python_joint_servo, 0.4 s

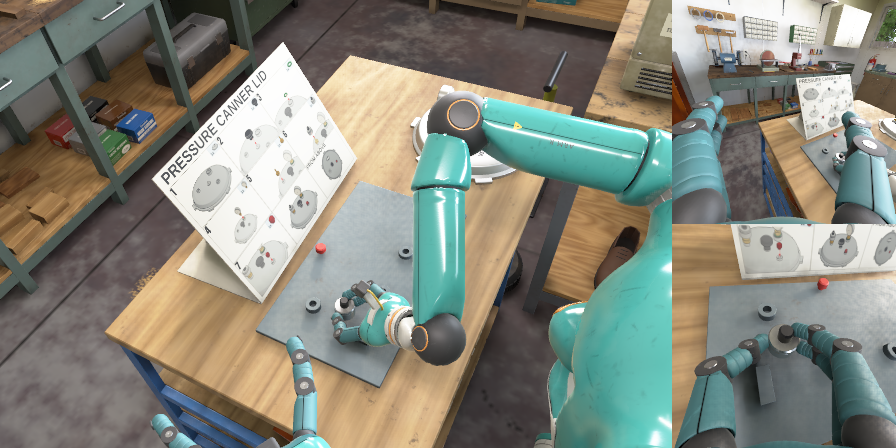R joints 121 21 -106 111 -128 99 39, 492 -7 894, 77 -28 -57, -21 -96 18, 25, tips 0 -24 145, 12 15 147, -12 21 146. L joints 25 55 41 142 73 -63 106, 451 288 1182, 88 -47 -7, -47 -88 3, 126, tips 0 75 145, 12 -74 147, -12 -74 147. Torso joints 432. Base. Camera 211 446 1709, 35 -56 -75, -88 -47 -7
right.servo_j([2.110, 0.370, -1.850, 1.945, -2.226, 1.726, 0.684])
right.gripper.move(0.025)
right.move_thumb(0.000, -0.024, 0.145)
right.move_index(0.012, 0.015, 0.147)
right.move_middle(-0.012, 0.021, 0.146)
left.servo_j([0.442, 0.955, 0.714, 2.470, 1.281, -1.099, 1.847])
left.gripper.move(0.126)
left.move_thumb(0.000, 0.075, 0.145)
left.move_index(0.012, -0.074, 0.147)
left.move_middle(-0.012, -0.074, 0.147)
torso.move(0.432)
base.move(0.000, 0.000, 0.000)

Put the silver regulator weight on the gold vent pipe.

right.servo_j([2.179, 0.641, -1.828, 2.149, -2.080, 1.744, 0.738])
right.gripper.move(0.010)
right.move_thumb(0.000, -0.012, 0.141)
right.move_index(0.012, 0.004, 0.143)
right.move_middle(-0.012, 0.013, 0.144)
left.servo_j([0.440, 0.953, 0.715, 2.471, 1.283, -1.099, 1.845])
